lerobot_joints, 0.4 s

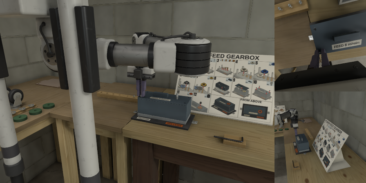R joints 87 90 -87 137 92 -91 -132, 553 -106 111, 0 1 -100, 2 -100 -1, 9. Torso joints 641. Base. Camera -237 -459 399, 86 41 -31, 42 -91 -1
{"j1.pos": 87.5, "j2.pos": 89.6, "j3.pos": -87.5, "j4.pos": 136.7, "j5.pos": 92.0, "j6.pos": -91.4, "j7.pos": -131.9, "grip.pos": 8, "t1.pos": 641.2, "forward.pos": 0.0, "left.pos": 0.0, "turn_left.pos": 0.0}

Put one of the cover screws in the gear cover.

{"j1.pos": 87.4, "j2.pos": 89.9, "j3.pos": -88.5, "j4.pos": 136.7, "j5.pos": 91.3, "j6.pos": -90.8, "j7.pos": -82.0, "grip.pos": 0, "t1.pos": 644.0, "forward.pos": 0.1, "left.pos": 0.0, "turn_left.pos": 0.0}
